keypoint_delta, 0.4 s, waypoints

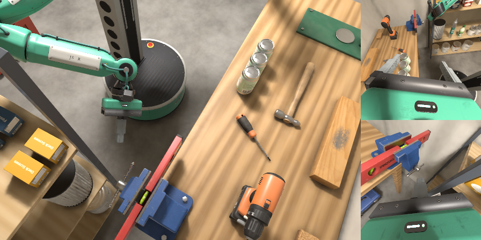R -145 788 282, -8 56 -82, -89 -42 -20, 0. L 274 571 813, -42 53 -74, -75 25 61, 110. Camera 937, 5 91 40, 100 -5 0

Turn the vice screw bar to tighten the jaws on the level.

R490556504489477486497456479 L500500500
